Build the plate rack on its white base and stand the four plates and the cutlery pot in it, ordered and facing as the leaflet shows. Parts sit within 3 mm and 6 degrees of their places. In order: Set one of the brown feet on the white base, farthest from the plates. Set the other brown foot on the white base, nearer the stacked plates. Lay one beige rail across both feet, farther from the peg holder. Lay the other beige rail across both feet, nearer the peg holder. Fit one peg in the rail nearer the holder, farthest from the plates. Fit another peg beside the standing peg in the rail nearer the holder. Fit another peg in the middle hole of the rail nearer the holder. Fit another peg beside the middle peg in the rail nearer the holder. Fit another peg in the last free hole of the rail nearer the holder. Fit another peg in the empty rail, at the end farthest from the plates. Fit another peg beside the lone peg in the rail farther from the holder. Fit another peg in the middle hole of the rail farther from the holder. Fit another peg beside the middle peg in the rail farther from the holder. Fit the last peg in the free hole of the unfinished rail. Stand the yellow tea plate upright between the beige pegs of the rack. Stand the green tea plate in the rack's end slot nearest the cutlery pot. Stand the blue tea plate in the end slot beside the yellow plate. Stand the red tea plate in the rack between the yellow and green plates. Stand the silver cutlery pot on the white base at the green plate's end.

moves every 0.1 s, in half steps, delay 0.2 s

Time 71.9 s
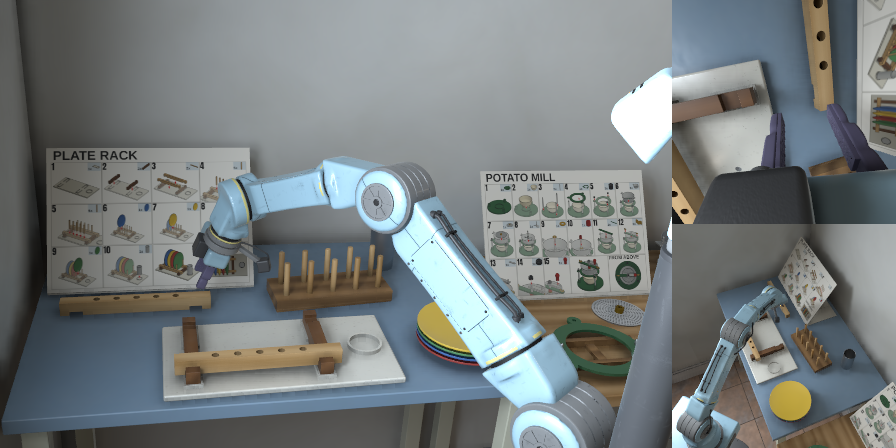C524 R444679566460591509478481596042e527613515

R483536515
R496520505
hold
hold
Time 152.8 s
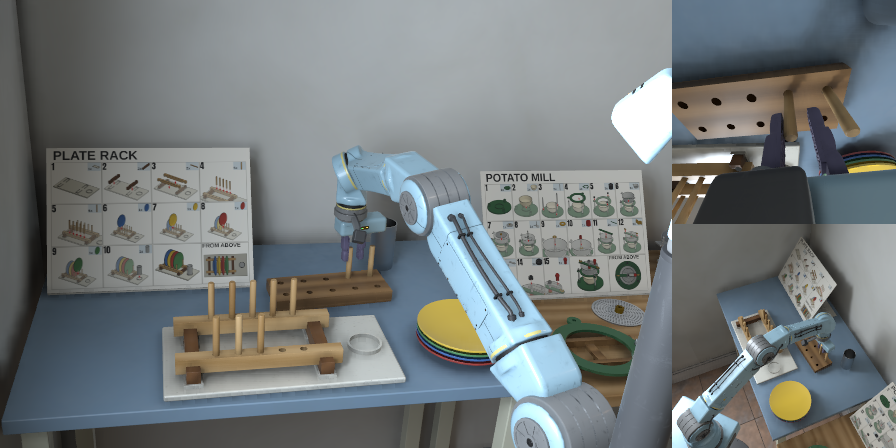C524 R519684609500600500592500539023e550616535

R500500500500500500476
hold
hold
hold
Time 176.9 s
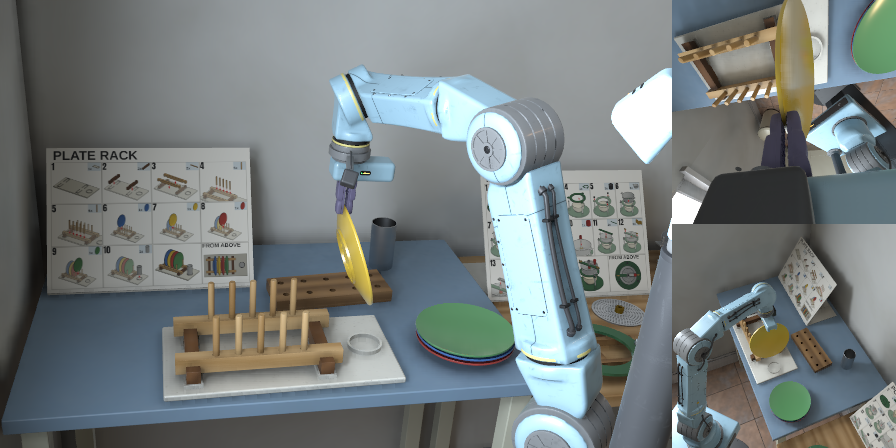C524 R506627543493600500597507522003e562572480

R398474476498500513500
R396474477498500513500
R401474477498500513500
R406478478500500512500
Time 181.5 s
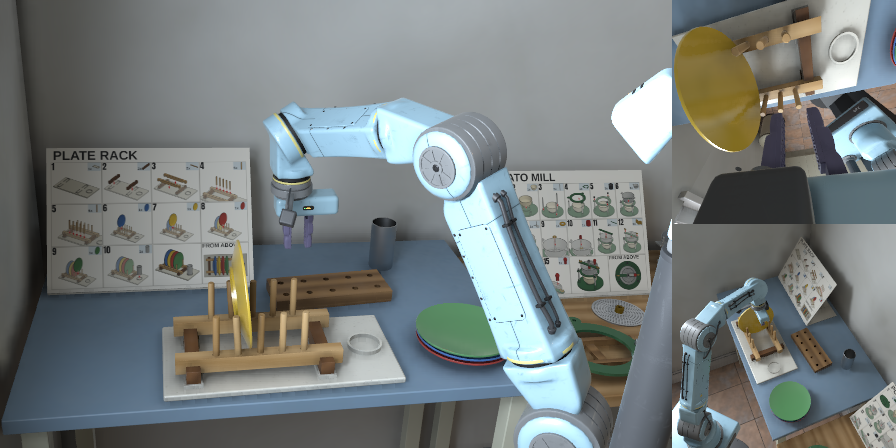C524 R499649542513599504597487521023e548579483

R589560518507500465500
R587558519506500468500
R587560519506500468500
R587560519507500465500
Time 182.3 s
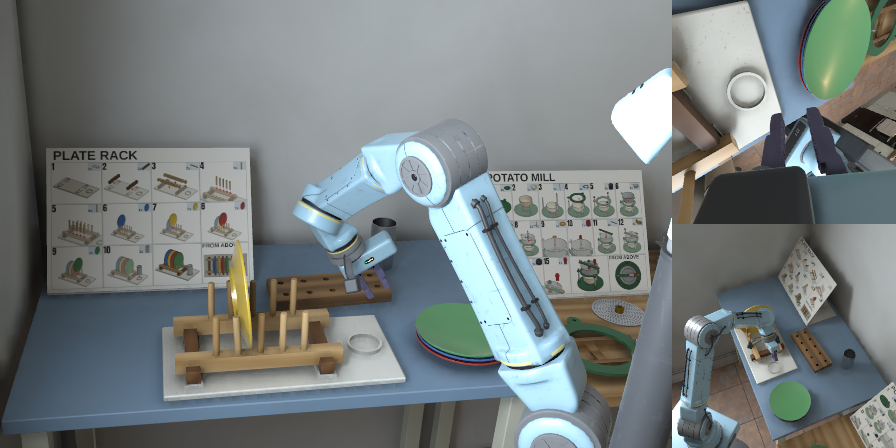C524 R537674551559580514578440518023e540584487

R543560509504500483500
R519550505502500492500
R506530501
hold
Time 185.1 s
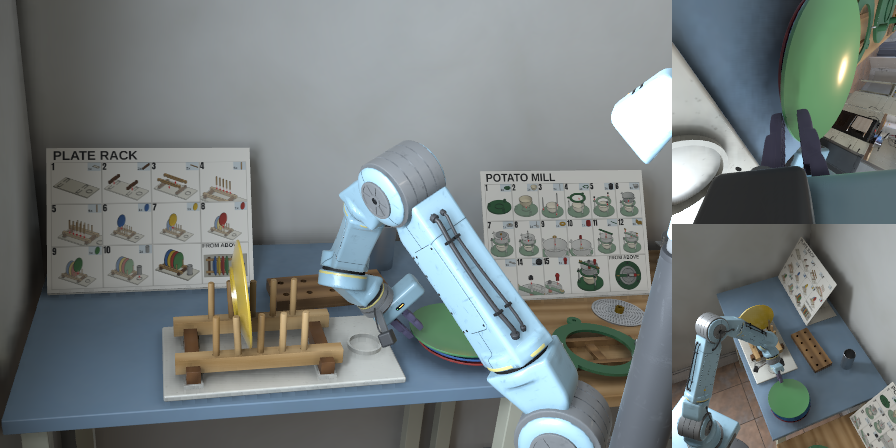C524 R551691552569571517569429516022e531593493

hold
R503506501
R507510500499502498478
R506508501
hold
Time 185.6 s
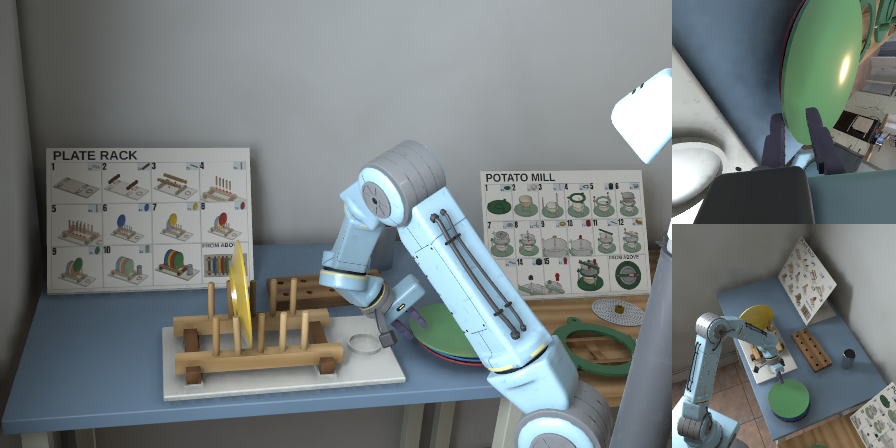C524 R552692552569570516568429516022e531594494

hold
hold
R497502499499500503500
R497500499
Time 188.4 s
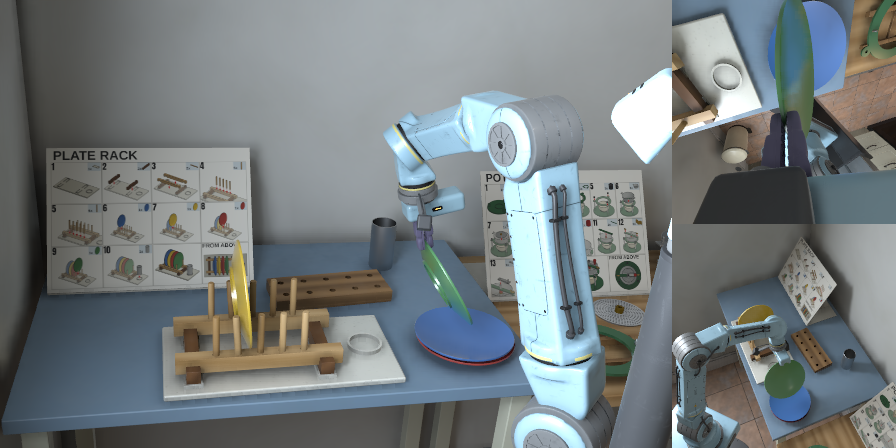C524 R550644553516599504596484522004e572569479

R425456485498500515500
R412462479498500515500
R407466480498500515500
R405466479498500515500
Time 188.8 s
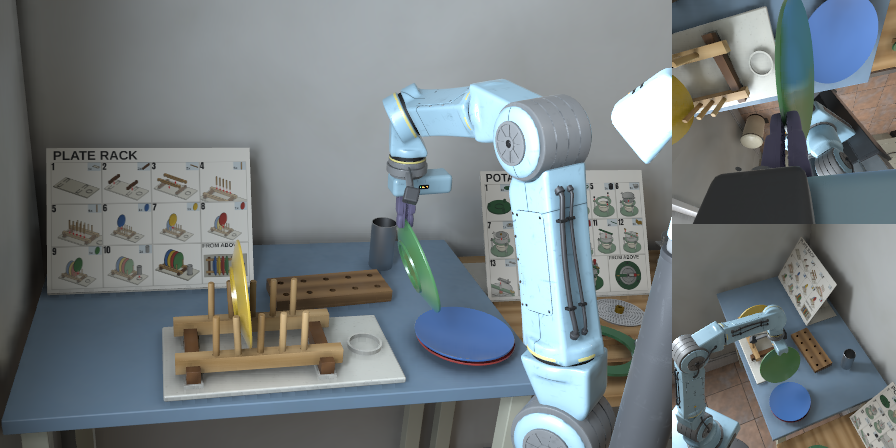C524 R533633550501600501597499522004e571569478

R408466477498500513500
R406464478500500514500
R405464479498500515500
R406464478498500515500
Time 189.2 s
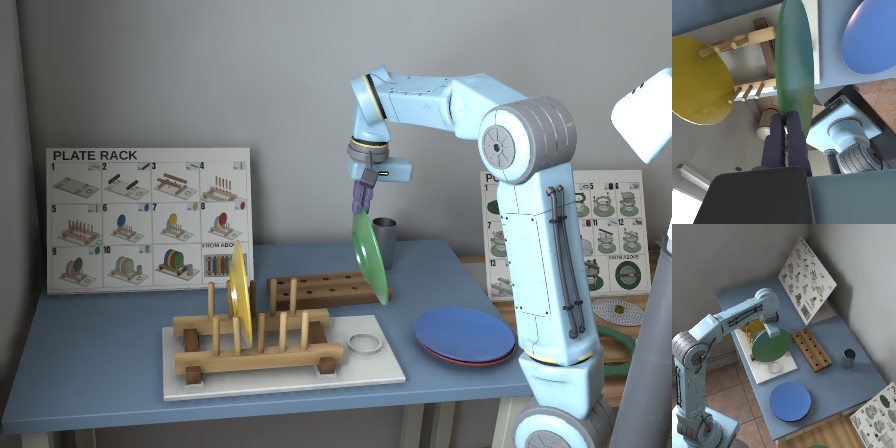C524 R512625545489599499597510522003e566570478

R409466479498500515500
R416472479498500515500
R438492487499500510500
R468510494500500504500
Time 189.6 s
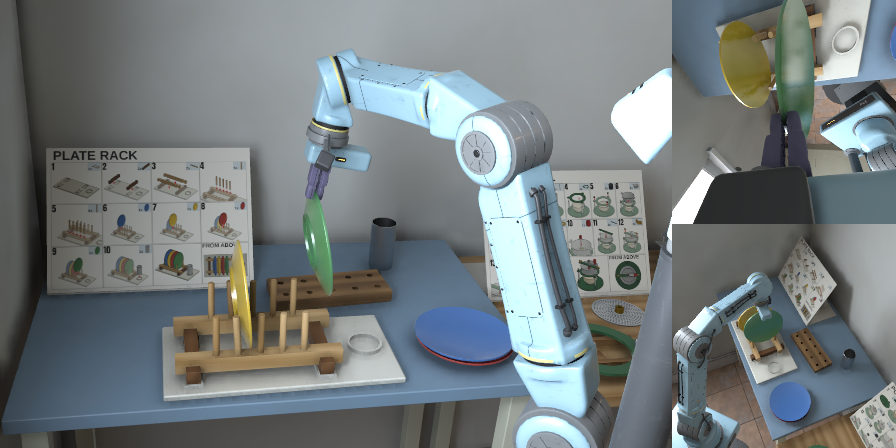C524 R494619540479598497595521522004e559573480

R486510497499500503500
R496504498
hold
hold
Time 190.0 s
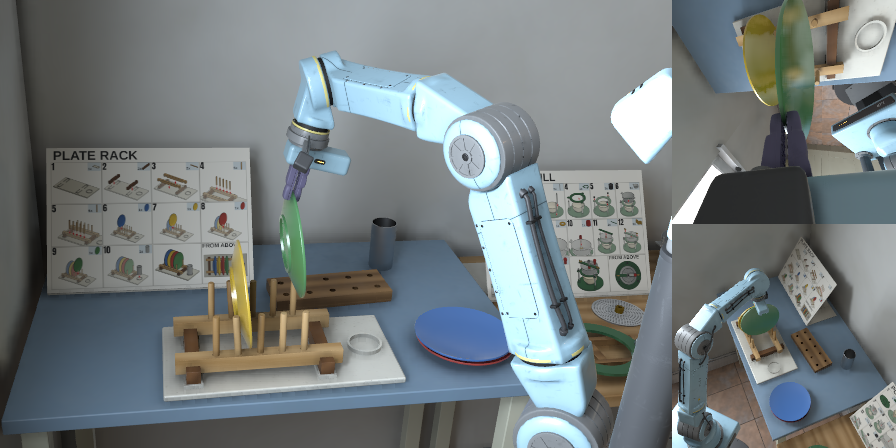C524 R490621539477597497595523522003e557574480

R487512498498500501500
R476528499498500504500
R483550503
R500562504
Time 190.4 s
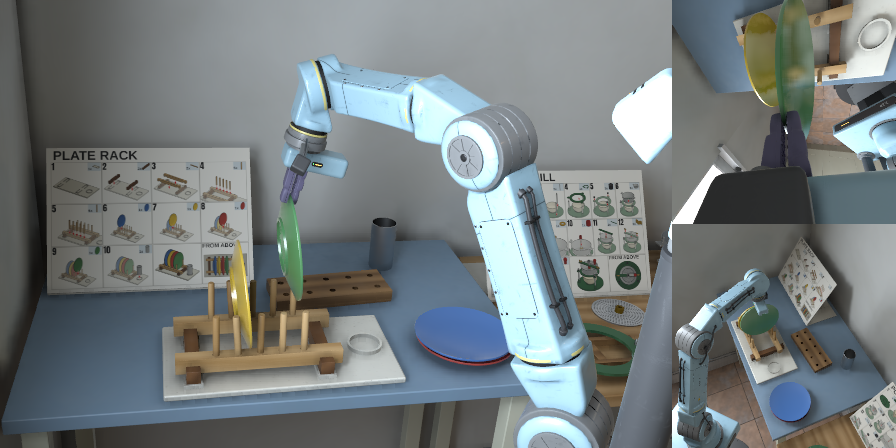C524 R486626539475597496594525522003e556575481

R508566505
R508560502
R506550501
R503538501
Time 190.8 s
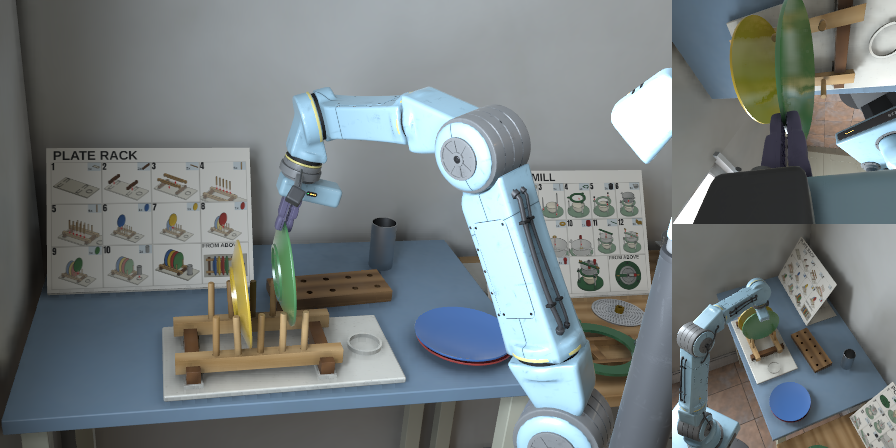C524 R488640540475597496594525521003e555575482

R503526501
R502516499
R500506500
hold
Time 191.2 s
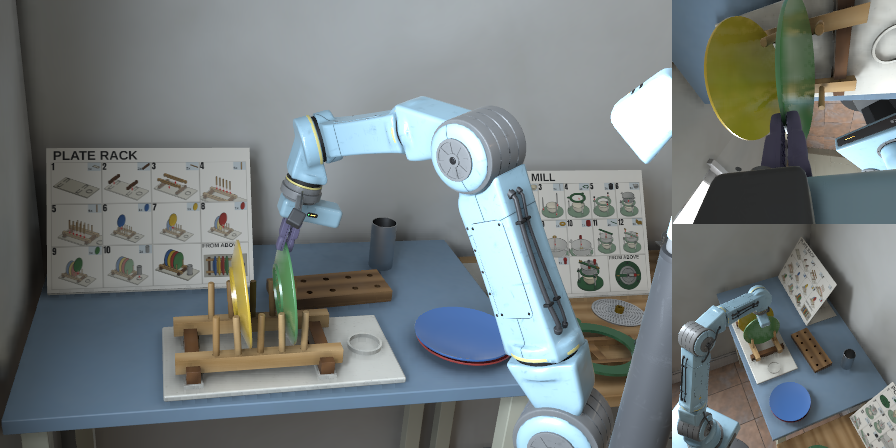C524 R488645540475597496594525521003e554576483

hold
R500498500500500500500
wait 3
R500500500500500500514
R500500500500500500508
hold
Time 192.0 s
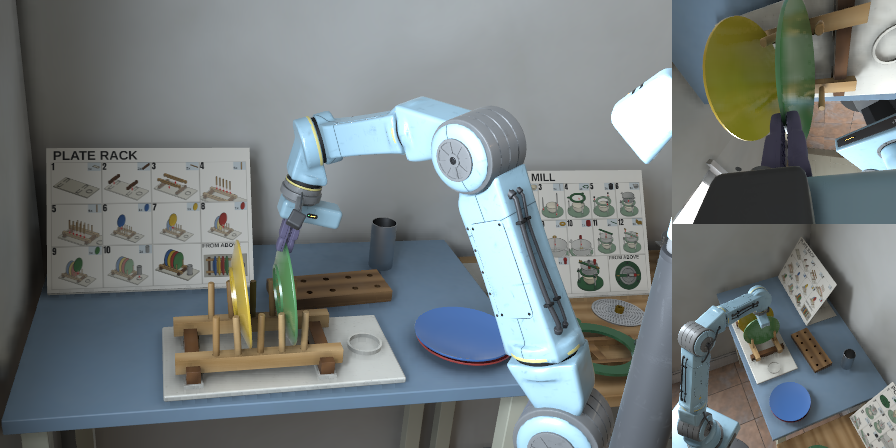C524 R488645540476597496595525521003e554576482

hold
R500494500
R503474501
R508454505498502497500
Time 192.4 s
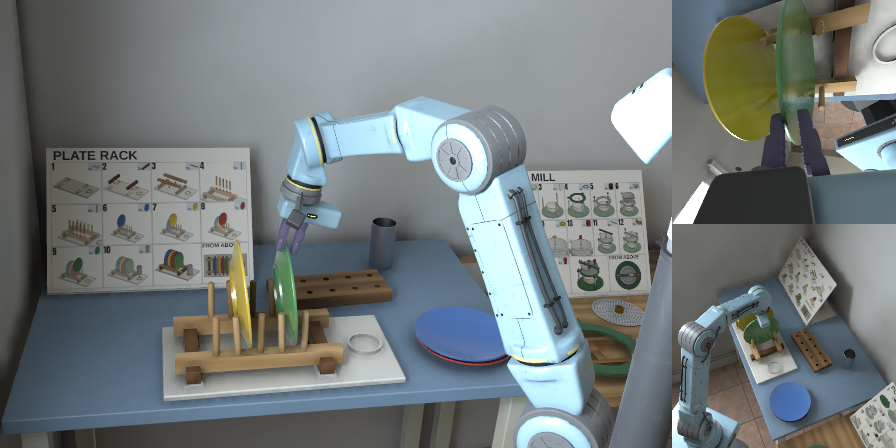C524 R488645540476597496595525521014e554576482

R517440508497504492500
R530456514499506484509
R549504522499510475500
R558548530498514471500
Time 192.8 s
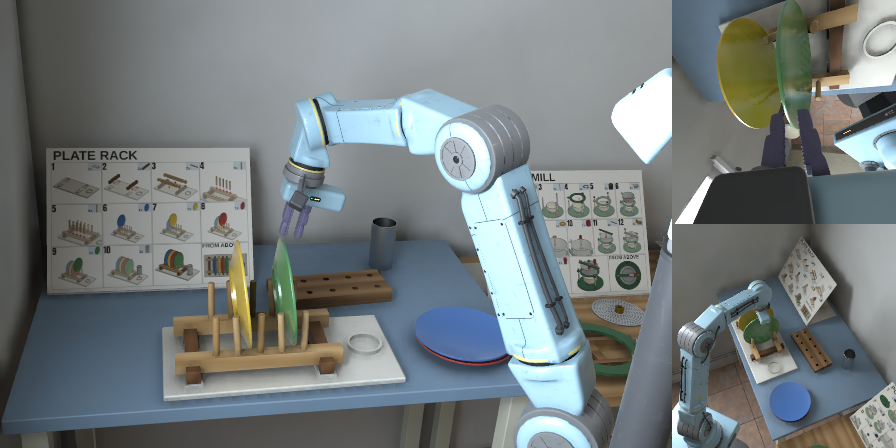C524 R492634542482598496597518519014e555575482

R563562534498516466500
R566560530498516466500
R564560531498516466500
R564560531497514469500
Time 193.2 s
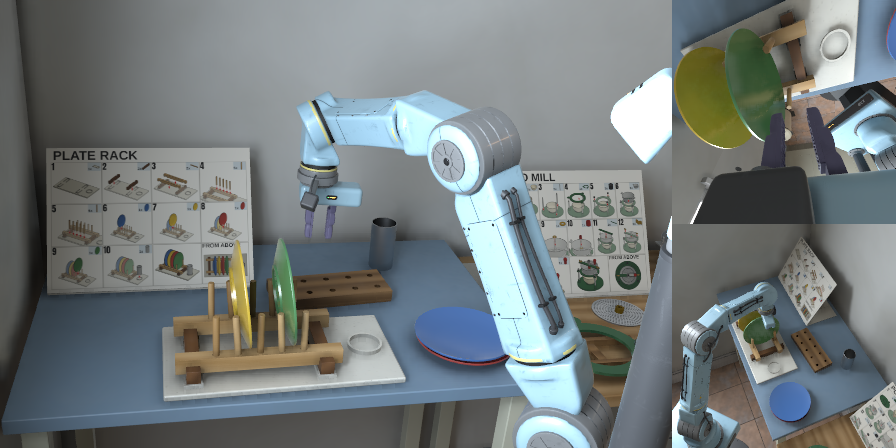C524 R504644547502600496600498509023e550578486

R563558529497514469500
R563558529498514466500
R563560529498514466500
R563558529499516468500
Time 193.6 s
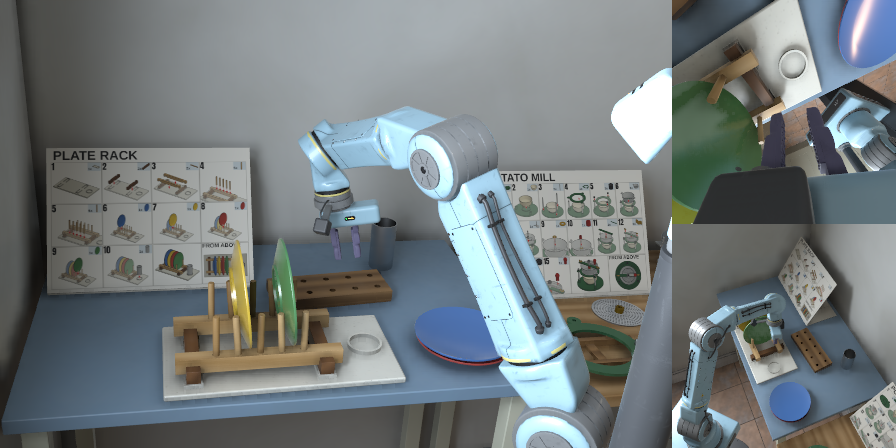C524 R520659555529595492595470497023e544584492

R563556529499516468500
R563556529498514466500
R563558529498514466500
R562558528499514468500
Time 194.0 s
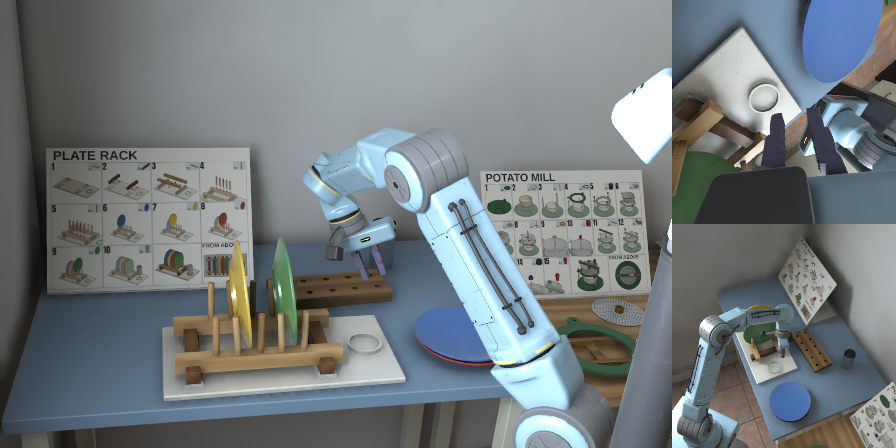C524 R532670561548587487586451488023e536593500

R554564526499512472500
R543566520500510477500
R523556511499506487500
R509538504
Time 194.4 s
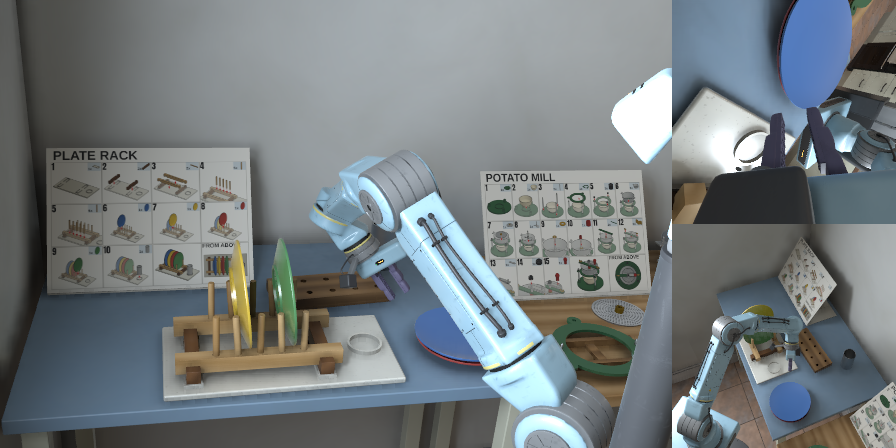C524 R545684567565573481571432481023e529606510

R501520502
hold
R499500498
hold
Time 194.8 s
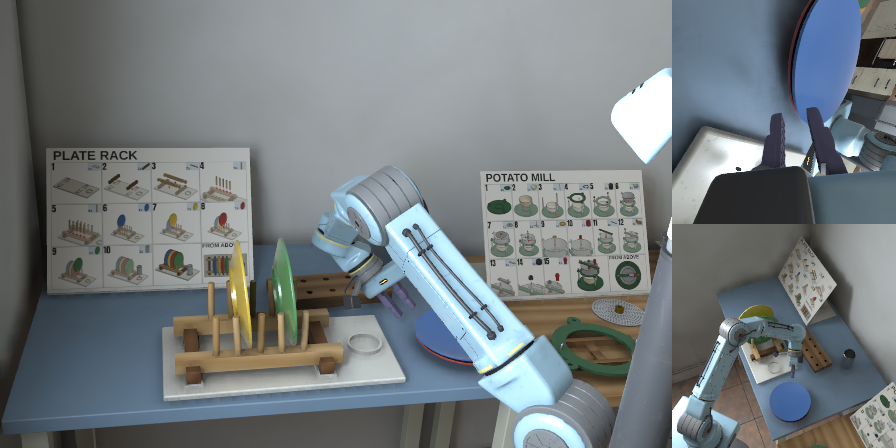C524 R547691568567571479568429480023e527610512

R505504497
R519514493
R530520488
R534514486
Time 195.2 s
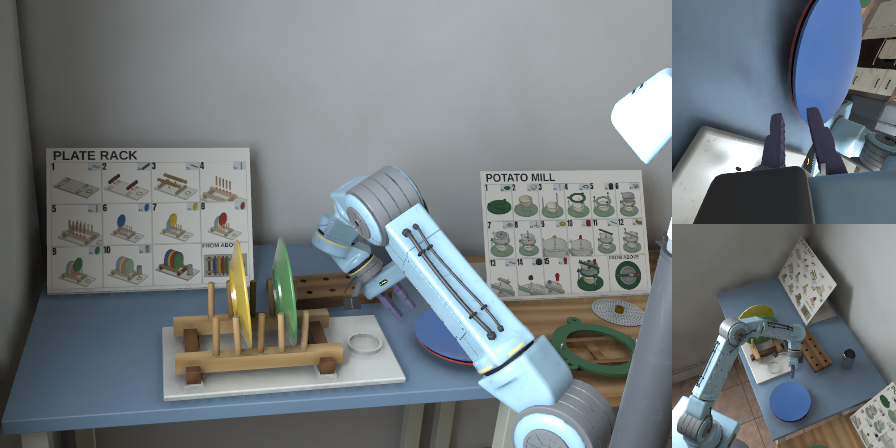C524 R549692567567571479568429480023e528609512

R529506489
R516502495
hold
R500500500501500497500
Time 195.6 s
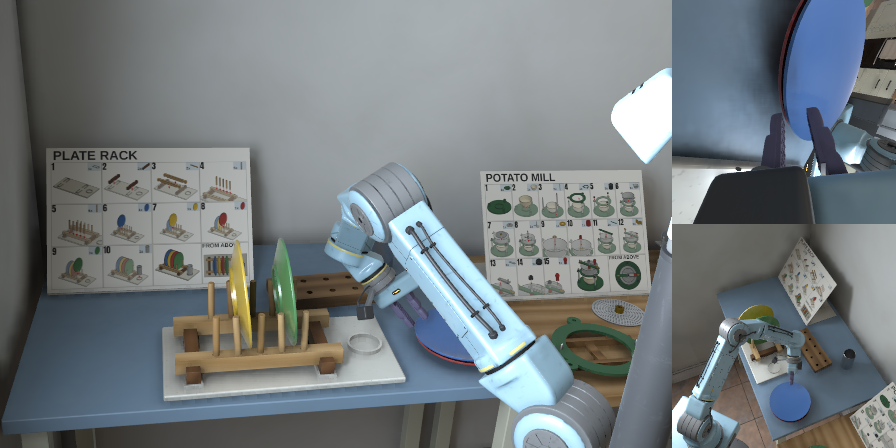C524 R554694565567571479568430480023e529608512

R500500500501500497477
R498500501500500500500
hold
hold
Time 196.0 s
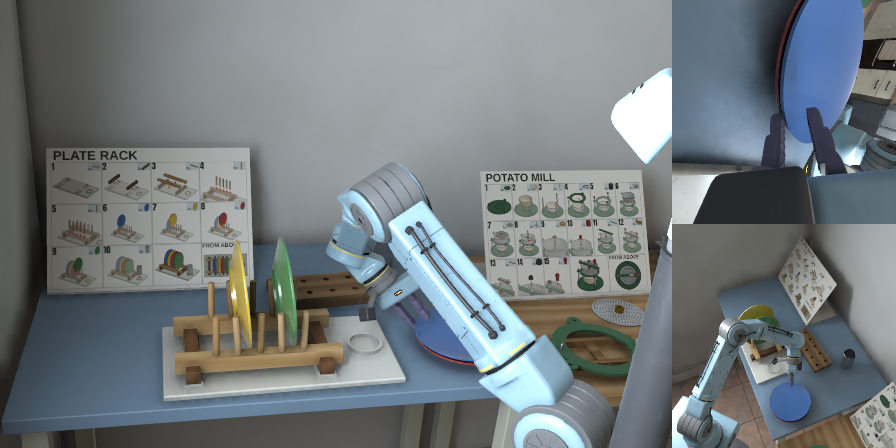C524 R554694565568570480567429479015e529608512

hold
hold
R496500500
R483498503
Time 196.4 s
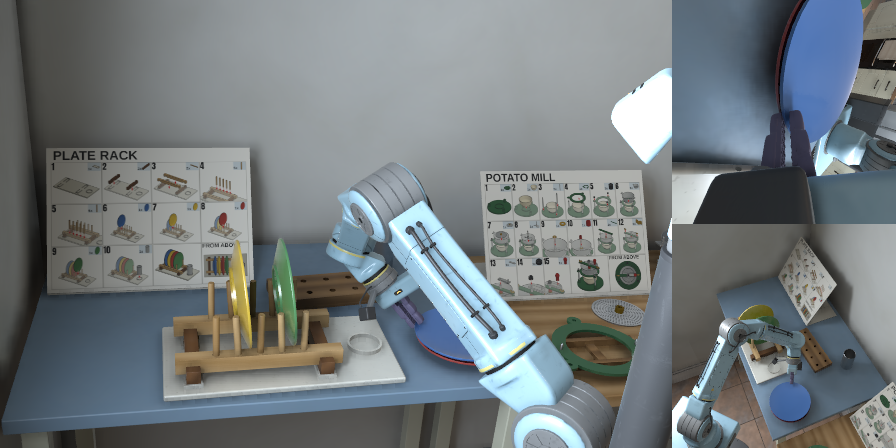C524 R554694565568570479567429480006e529608512

R478496506
R486498504
R494502501501500502516
hold
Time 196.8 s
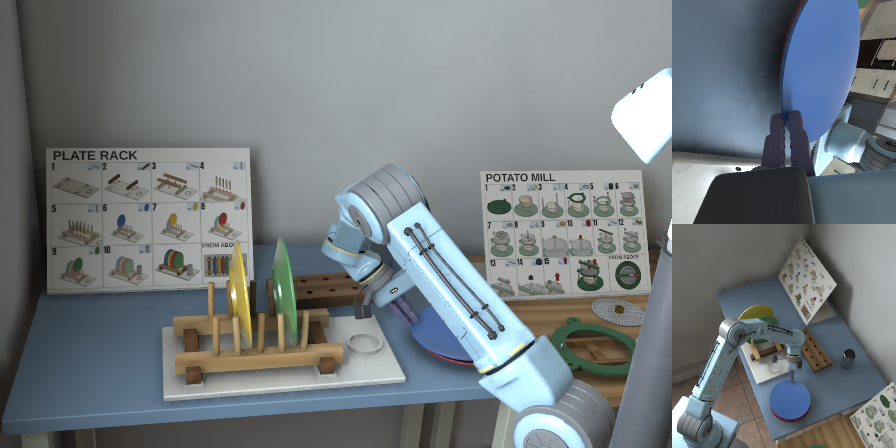C524 R552693566568570479567429480005e528609512

hold
hold
hold
hold
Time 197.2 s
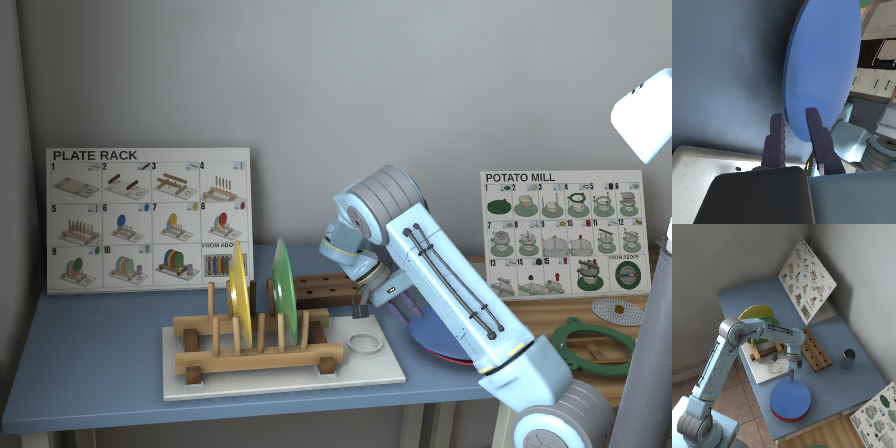C524 R551693566568570479567429479022e528609512

R506506499
R511510498500500500478
R508508497
hold
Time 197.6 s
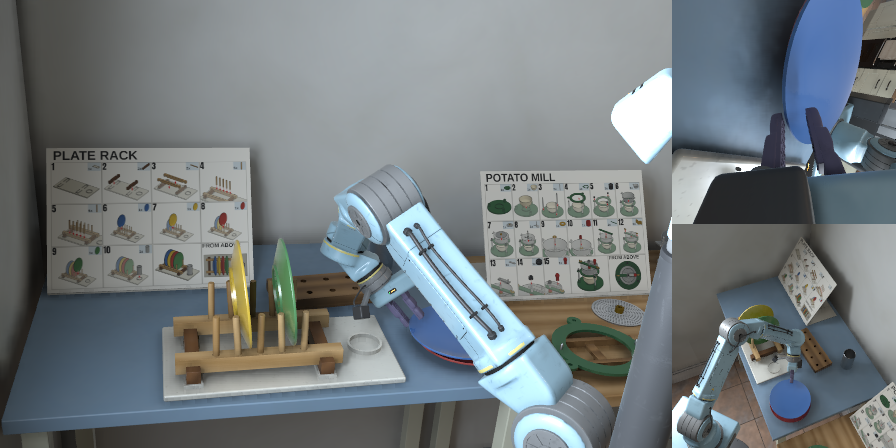C524 R552695566568571480568429479021e528609512

hold
hold
hold
R497500502
